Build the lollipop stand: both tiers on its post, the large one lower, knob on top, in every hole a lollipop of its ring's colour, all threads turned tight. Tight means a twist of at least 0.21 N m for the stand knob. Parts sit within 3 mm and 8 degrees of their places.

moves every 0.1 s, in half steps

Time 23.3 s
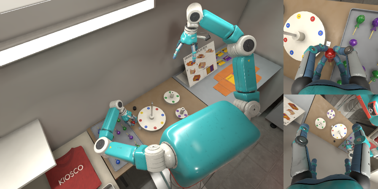C552 R558636428500600499411500454126t500427623i572500623m500572623r428500623e619618413 L478764391551584484505479402024t500517624i519500623m500479623r481500623e443716325

L559482595484474470500t500486493i481500491m500519491r517500491
L564488594484474470500t500485492i480500490m501520490r518500490
L568492592484472470500
L572496587485470468500r518500491
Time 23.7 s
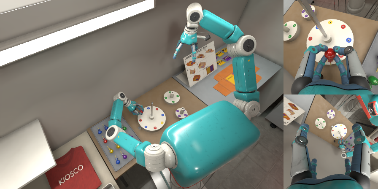C552 R558636428500600499411500454126t500427623i572500623m500572623r428500623e619618413 L493761412572568487517464408024t500517623i519500623m500479623r482500622e456719345

L578498581486468467500
L586500570485464466500
L590504556484462463500
L584508540486462464500
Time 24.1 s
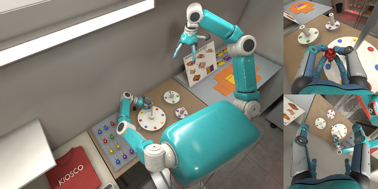C552 R558636428500600499411500454126t500427623i572500623m500572623r428500623e619618413 L510762426588547499527449418024t500517623i519500623m500479623r482500622e470724355

L572510522487464465500
L555510508490470469500t500488494i483500492m501518492r515500493e517550468
L533508501491476474500t500490495i486500494m501515493r512500495e511538469
L517504497493484481500m501515493
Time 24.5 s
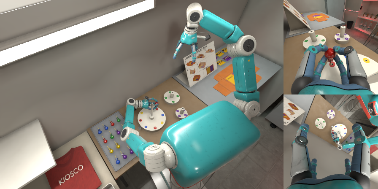C552 R558636428500600499411500454126t500427623i572500623m500572623r428500623e619618413 L522764430595525518531434431024t500517623i519500623m500479623r481500623e475734350

L508502498496490488500m501515493
L504502498499494494500m501515493
L501500498499496497500
hold
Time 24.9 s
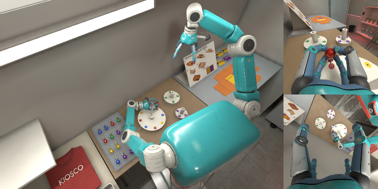C552 R558636428500600499411500454126t500427623i572500623m500572623r428500623e619618413 L523764430595521522530432434024t500517623i519500623m500479623r481500623e476737348

hold
L501498498
L504502498499500497500
L505506496499500494500m501515493
L504508498m501515493
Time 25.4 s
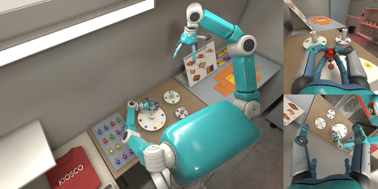C552 R558636428500600499411500454126t500427623i572500623m500572623r428500623e619618413 L523765430596519522529431434024t500517623i519500623m500479623r481500623e477738348

L501506498m501515493
L501506498m501515493
L501506498m501515493
L500506500m501515493
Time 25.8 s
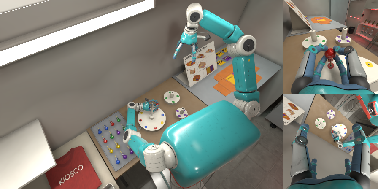C552 R558636428500600499411500454126t500427623i572500623m500572623r428500623e619618413 L523768430596519522529431434024t500517623i519500623m500480623r481500623e478738348

L500508500m501515493
L501508498m501514493
L501506498m502514493
L501508498m502514493
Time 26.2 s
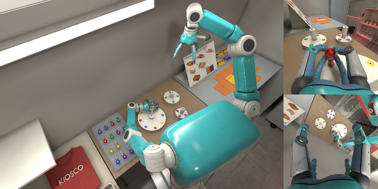C552 R558636428500600499411500454126t500427623i572500623m500572623r428500623e619618413 L523770430596519522529431434024t500517623i519500623m500480623r481500623e479738349

L501508498m502514494
L503506499m502514494
L503506499m502514494
L501504498m502514494
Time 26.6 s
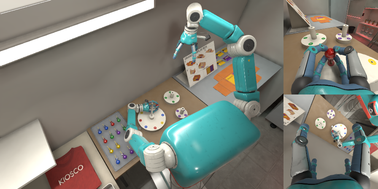C552 R558636428500600499411500454126t500427623i572500623m500572623r428500623e619618413 L523772430596519522529431434024t500517623i519500623m500479622r481500623e480738350

Lm502514494
L500498500m502514494
Lm502514494
Lm502514494
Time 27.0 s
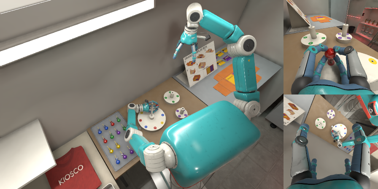C552 R558636428500600499411500454126t500427623i572500623m500572623r428500623e619618413 L523772430596519522529431434024t500517623i519500623m500480622r481500623e481738350

Lt500488494i484500492m502516493r514500493
Lt500490495i487500494m501513494r512500494
Lt500497499i495500499m501505499r504500499
L498496499t500501500i501500500m500499500r499500500
L497496498499502502500t500502500i502500500m500498500r498500500
L494494498502504504500t500503500i503500500m500497500r497500500
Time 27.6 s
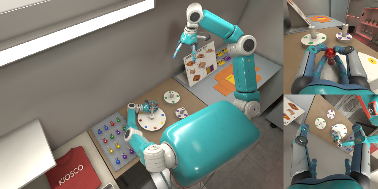C552 R558636428500600499411500454126t500427623i572500623m500572623r428500623e619618413 L523772430596519522529430434027t500519624i520500624m500478623r480500623e480737351

L488492497503506509500t500504500i504500500m500496500r496500500
L477488494504508515500t500506500i505500500m500494500r494500500
L462486496507510522500m500496500r496500500
L445484496510514528500m500499500r498500500
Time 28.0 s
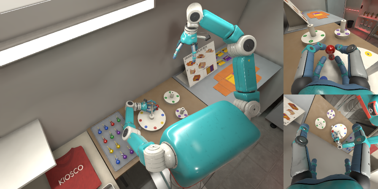C552 R558636428500600499411500454126t500427623i572500623m500572623r428500623e619618413 L517771429594529517532436430038t500525624i525500623m500473623r475500623e476734351

L422482491513520535500m500501500
L397482484514522543500m500502500
L383482477515522546500
L381484468514522543500e441450487
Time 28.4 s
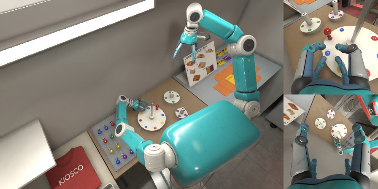C552 R558636428500600499411500454126t500427623i572500623m500572623r428500623e619618413 L496768426583555507537455419038t500526624i526500624m500474623r474500623e466724352

L384488460512520539500
L387490453510520538500
L389492447509520537500
L390494445509520537500
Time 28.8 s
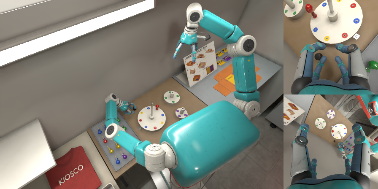C552 R558636428500600499411500454126t500427623i572500623m500572623r428500623e619618413 L470767416564577501535473410038t500526624i526500624m500474623r474500623e454716346

L392494442507522536500
L393496440506522533500
L394498438506522533500e460470451
L396500437507524536500
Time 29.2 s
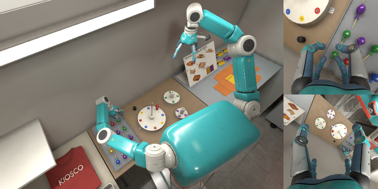C552 R558636428500600499411500454126t500427623i572500623m500572623r428500623e619618413 L446767403542591497525486404038t500526624i526500624m500474623r474500623e445710335

L394502438508528539500
L401506440506530541500
L424506456506528538500
L451508472508524532500
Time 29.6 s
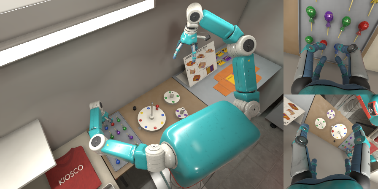C552 R558636428500600499411500454126t500427623i572500623m500572623r428500623e619618413 L425769391513599496506495400038t500526624i526500623m500474623r474500623e439705324

L478506485506516523500
L493504493504508515500
L498502496502504508500
hold
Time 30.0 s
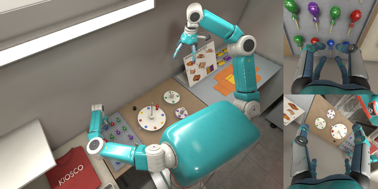C552 R558636428500600499411500454126t500427623i572500623m500572623r428500623e619618413 L421771389500600499498499400038t500526624i526500624m500474623r474500623e438705320

hold
L502514501
L500534500502502501500
L500548500
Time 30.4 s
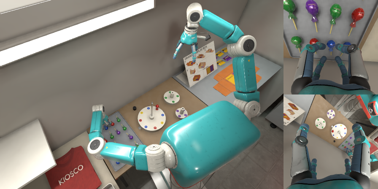C552 R558636428500600499411500454126t500427623i572500623m500572623r428500623e619618413 L421774389499600499497499400038t500526624i526500623m500474623r474500623e438707320

L497554501
L500544500
L501528498502500501500
L501516498
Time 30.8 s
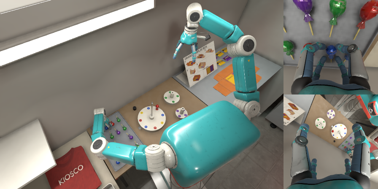C552 R558636428500600499411500454126t500427623i572500623m500572623r428500623e619618413 L421784389499600500497500400038t500526624i526500624m500474623r474500623e440712322

L499508497
hold
hold
hold
Lt500494499i494500499m500505500r504500500
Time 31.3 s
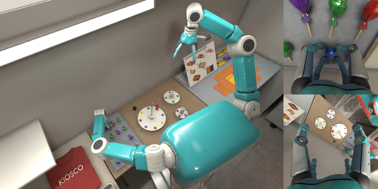C552 R558636428500600499411500454126t500427623i572500623m500572623r428500623e619618413 L420786389499600500497500400038t500526624i526500623m500474623r474500623e441712322

hold
Lr504500500
Lt500495500i495500500m500505500r504500500
Lt500496500i496500500m500505500r504500500
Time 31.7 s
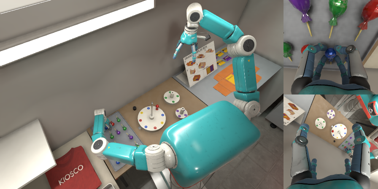C552 R558636428500600499411500454126t500427623i572500623m500572623r428500623e619618413 L420786389499600500497500400027t500520623i521500623m500479623r479500623e441712322

Lt500501500i501500500m500501500r504500500
Li501500500r505500501
Lt500495498i494500498m500507497r504500498
Lt500489496i486500494m500514494r511500494
Lt500488496i484500493m500516493r513500493
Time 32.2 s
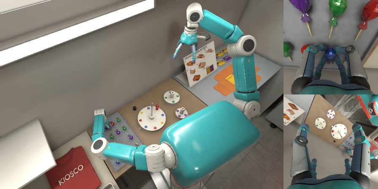C552 R558636428500600499411500454126t500427623i572500623m500572623r428500623e619618413 L420786389499600500497500400025t500519623i520500623m500480623r481500623e441712322

L501494498501498498500
L501488498502496494500
L506478499501490488500t500490495
L512466496501482484500
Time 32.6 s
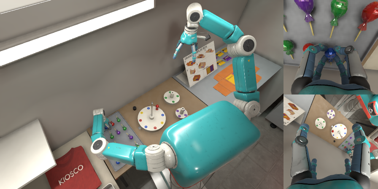C552 R558636428500600499411500454126t500427623i572500623m500572623r428500623e619618413 L421784389503600501501501400024t500518623i520500623m500480623r482500623e440712322

L534456492503472478500e487484479
L562448487504462469500
L588448484504458466500
L605454484504458466500t500489495i483500493m500517492r514500494
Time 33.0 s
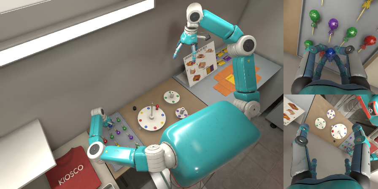C552 R558636428500600499411500454126t500427623i572500623m500572623r428500623e619618413 L434773387523597507527500404024t500518623i520500623m500480623r482500623e438709314

L615462486502460468500t500487494i482500491m500519490r516500492
L620468487504462469500t500486493i480499490m499521489r518499491
L619472489505464472500m499521489
L621476492505466472500i480499490m499521489r517499491e504514462
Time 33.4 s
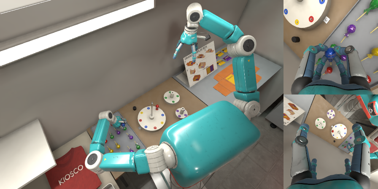C552 R558636428500600499411500454126t500427623i572500623m500572623r428500623e619618413 L460766385540590519553494415024t500518623i519500623m500481623r482500622e437712303

L622480495506466470500i480499490e507516468
L624482499506466470500
L623484504507464471500
L623486508509464470500
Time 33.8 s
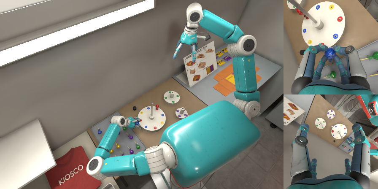C552 R558636428500600499411500454126t500427623i572500623m500572623r428500623e619618413 L487763386551579535571485431024t500518623i519500623m500481623r482500622e440717298

L621490514511464466500
L620492523510464463500
L617492533511462462500i480499490m499521490r516499492
L612494542512460460500i480499490m499521490r516499492
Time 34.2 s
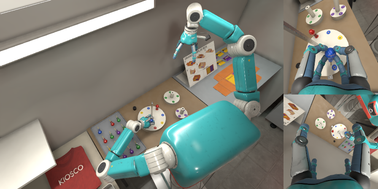C552 R558636428500600499411500454126t500427623i572500623m500572623r428500623e619618413 L510761390557563553581471448024t500518623i519500623m500481623r482500622e450734298

L599498550515460457500i480499490m499521490r516499492
L583500559515462457500i480499489m499521489r516499492
L562504561512464460500i480499489m499521489r516499492
L542506562513468463500i480499489m499521489r516499492
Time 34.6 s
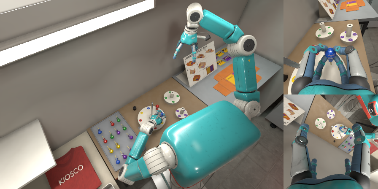C552 R558636428500600499411500454126t500427623i572500623m500572623r428500623e619618413 L531761405553536577579447470024t500518623i519500623m500481623r482500622e476755298

L527508552512472467500i480499489m499521489r516499492
L516508537508478474500t500485492i480499489m498521489r516499492
L507508522504486483500i480499489m498521489r516499492
L502506511502490489500i480499489m498521489r516499492
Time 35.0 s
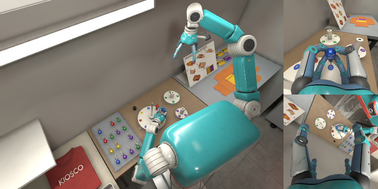C552 R558636428500600499411500454126t500427623i572500623m500572623r428500623e619618413 L535763414545521587572433479024t500518623i519500623m500481623r482500622e492761299

L499502504502494494500i480499489m498521489r516499492
Li480499489m498521489r516499492
Li480499490m498521489r516498493
L501498498500500500500i480498490m498521489r516498493
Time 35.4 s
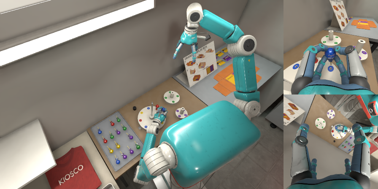C552 R558636428500600499411500454126t500427623i572500623m500572623r428500623e619618413 L535763415543519588570432481024t500518623i519500623m500481623r482500623e494762299

Li480498490m498521489r516498493
Li480498489m498521489r516498492
Li480498490m498521489r516498492
L499500497i480498490m498521489r516498492
L496504495498498499500i480498489m498521489r516498492
L494506494497498498500i480498489m498521489r516498492
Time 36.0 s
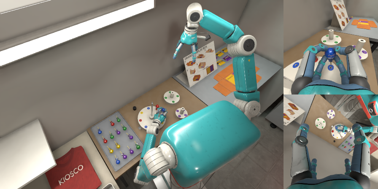C552 R558636428500600499411500454126t500427623i572500623m500572623r428500623e619618413 L535764414543520588570431481024t500518623i519500623m500481623r482500623e494762298

L496506495i480498490m497521489r516498493
L498508496498500499500i480498490m497521489r516498493
L499508497i480498490m497521489r516498493
L498508499i480498490m497521489r516498492
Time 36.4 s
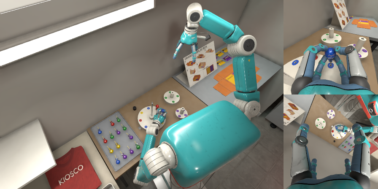C552 R558636428500600499411500454126t500427623i572500623m500572623r428500623e619618413 L534766414542520588569430483024t500518623i519500623m500481623r482500623e494762297

L500508500i480498490m497521489r516498492
L501506498i480498490m497521489r516498492
L501506498i480498490m497521489r516498492
L501508498i480498490m497521489r516498492
